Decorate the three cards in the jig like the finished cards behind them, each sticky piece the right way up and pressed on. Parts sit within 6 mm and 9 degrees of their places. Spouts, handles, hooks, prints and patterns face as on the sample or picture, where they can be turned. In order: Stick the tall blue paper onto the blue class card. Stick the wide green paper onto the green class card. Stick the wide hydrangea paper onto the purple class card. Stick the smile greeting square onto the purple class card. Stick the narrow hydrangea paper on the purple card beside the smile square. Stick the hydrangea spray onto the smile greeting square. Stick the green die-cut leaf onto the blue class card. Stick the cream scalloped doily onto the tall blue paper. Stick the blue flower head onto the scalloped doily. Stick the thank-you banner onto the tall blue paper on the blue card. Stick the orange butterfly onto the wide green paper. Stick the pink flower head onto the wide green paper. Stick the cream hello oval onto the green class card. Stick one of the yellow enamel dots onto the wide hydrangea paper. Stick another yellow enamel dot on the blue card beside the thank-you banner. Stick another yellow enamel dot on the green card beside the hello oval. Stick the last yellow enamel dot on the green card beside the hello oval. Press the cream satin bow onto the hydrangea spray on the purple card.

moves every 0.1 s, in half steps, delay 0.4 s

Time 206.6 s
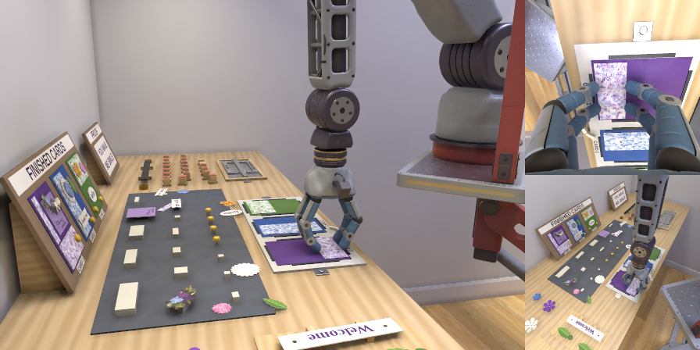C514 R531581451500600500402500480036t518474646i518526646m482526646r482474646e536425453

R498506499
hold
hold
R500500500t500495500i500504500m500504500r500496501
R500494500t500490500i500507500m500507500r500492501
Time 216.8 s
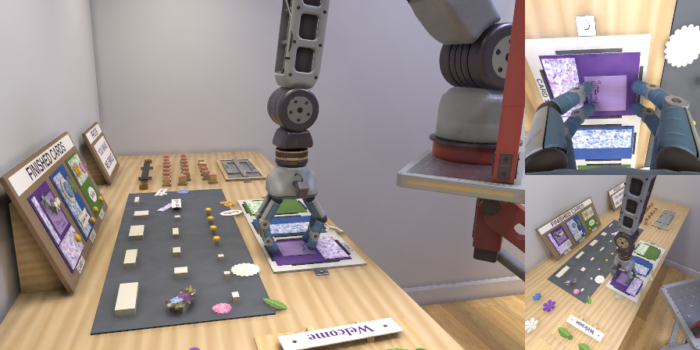C514 R512581450499600500402499481055t518465647i518535646m482536646r482464647e533427456

hold
R500506500r500501501
Rm500499501
R500504500t500498499i500502500m500502500r500499501
R500500500t500494499i500506500m500506500r500495501
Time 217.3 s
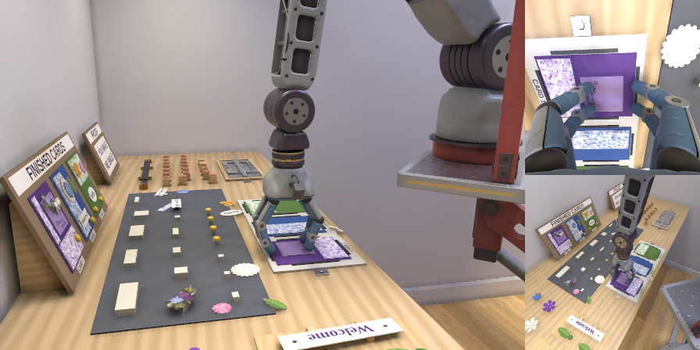C514 R511582450500600500402500481055t518464647i518535646m482536646r482464646e533428456

R500494500t500491500i500509500m500511500r500490501
R499484502t500492500i500509500m500510500r500486500
R494474506m500505500r500492499
R477472519500494500500r500498499
R461476536500488500500
R443482551500478500500
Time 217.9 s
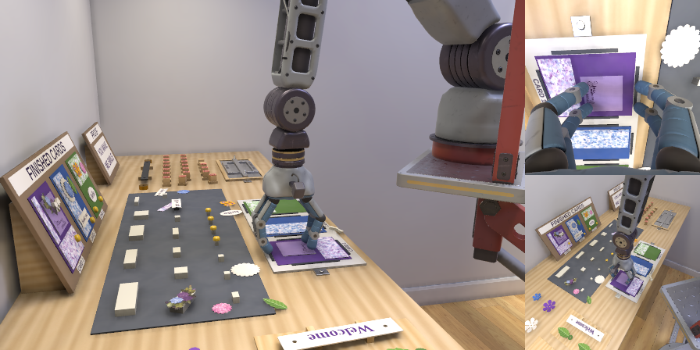C514 R511581450500600500402500481069t518457646i518542646m482543647r482458647e533427456

R434486564500472500500
R421490575500468500500
R412490581500468500500
R409492584500466500500
R408496585500466500500
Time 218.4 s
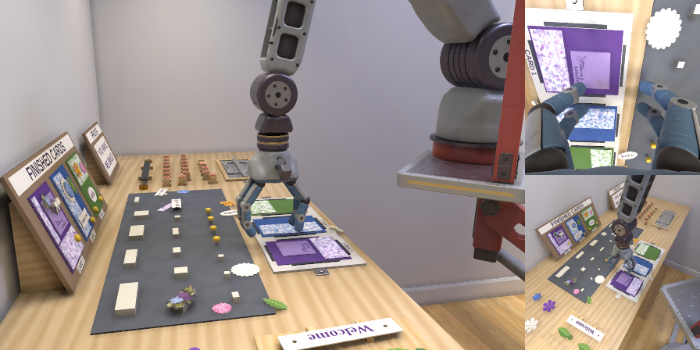C514 R503575458500600500405500470076t518454646i518546646m482546647r482453646e535424463

R409498586500466500500
R409498586500466500500
R408498585501466503500
R408500585501466503500
R410504585501466503500
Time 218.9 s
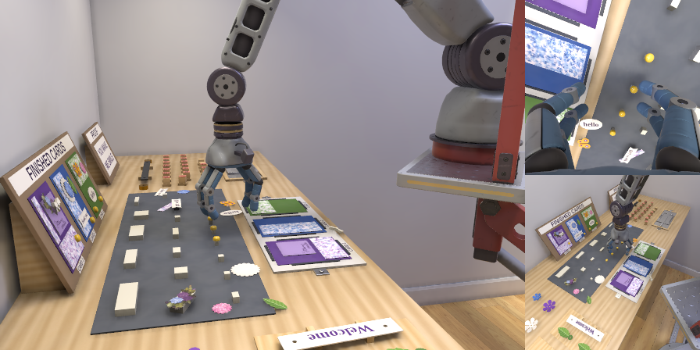C514 R480573479500600499417500444076t518454646i518546646m482546647r482453646e529428478

R410506585502466501500
R413506579501466503500
R420508572502466504500
R432508563502470504500
R445510552502474504500
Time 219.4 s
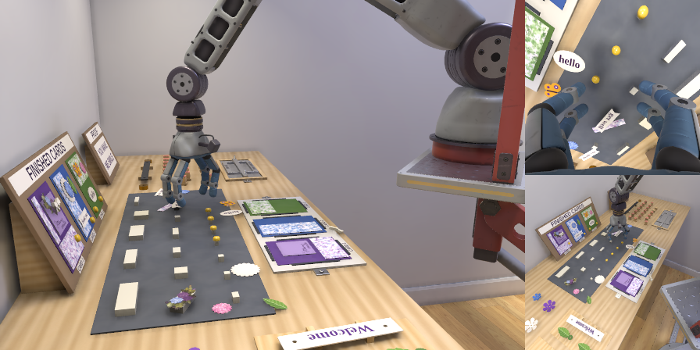C514 R459573499500600499436499424076t518454646i518546646m482546647r482453646e521439491

R462512538501480503500
R475512523501484503500
R488508509
R496502502
hold
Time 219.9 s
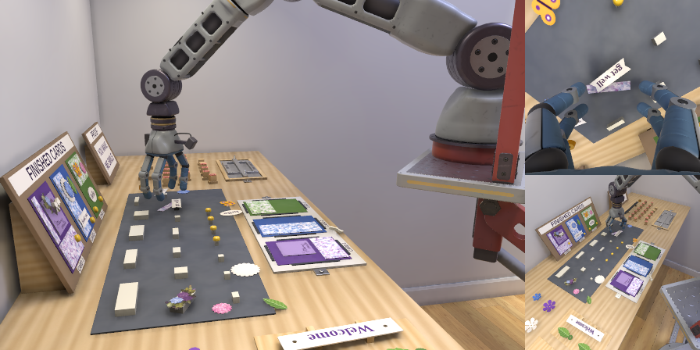C514 R439575517498600501461500408076t518454646i518546646m482546647r482453646e514454500

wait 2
R500512500t500498500i500502500m500502500r500499500
R500524500
R499530502
R500524500
R500518500
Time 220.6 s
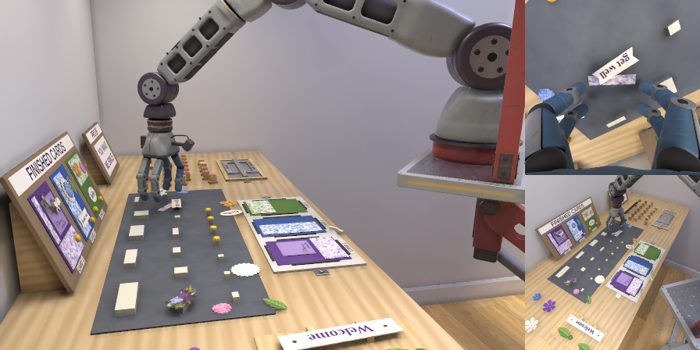C514 R437576519497600501466500406076t518454646i518546646m482546647r482453646e513458502

R500510500
R500506500
hold
hold
hold
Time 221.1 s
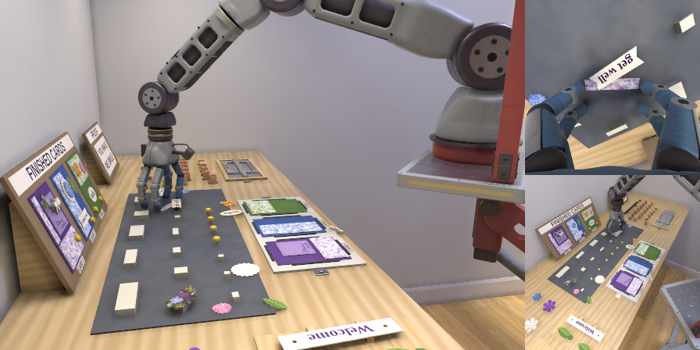C514 R437582519497600501466500406079t518452646i518548646m482548647r482452646e512462502

R500502500
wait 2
R500502500t500504500i500496500m500496500r500504500
Rt500508500i500492500m500493500r500508500
Rt500511500i500489500m500490500r500511500
Rt500511500i500487500m500489500r500512500
Rt500502500i500497500m500497500r500503500
Rt500502500i500492500m500495500r500505500
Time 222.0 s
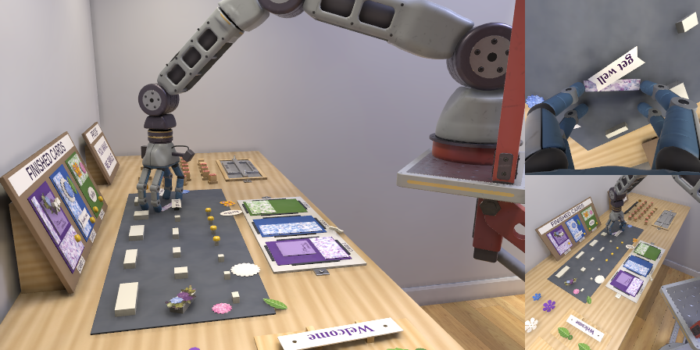C514 R437582519497600501466499406076t518455646i518547646m482546647r482454646e512462502

Rt500505499i500488499m500492499r500507499
hold
hold
hold
R502502501502500501500
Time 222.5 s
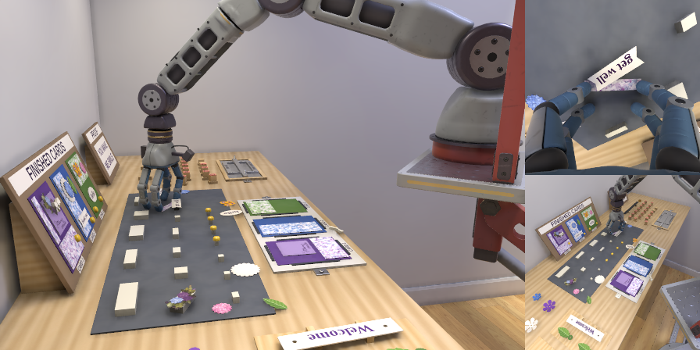C514 R437582519497600501465499406063t518463646i518542646m482535647r482465646e512462502

R502500501
R500496500
R499492502
R495492504
R490496506
R483500506
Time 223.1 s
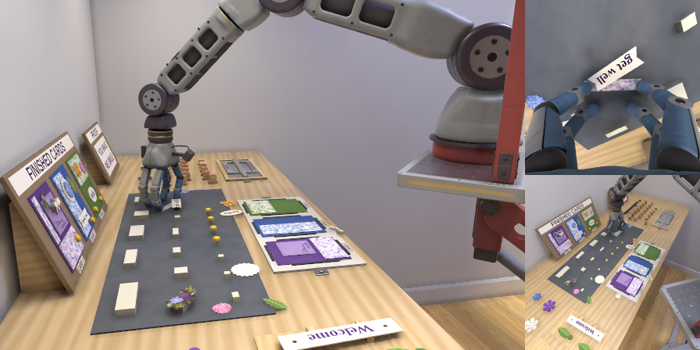C514 R437582519497600501465500406063t518463646i518542646m482529646r482471645e512462502

R478500506
R480502507
R484500504
R491496504
R497490501
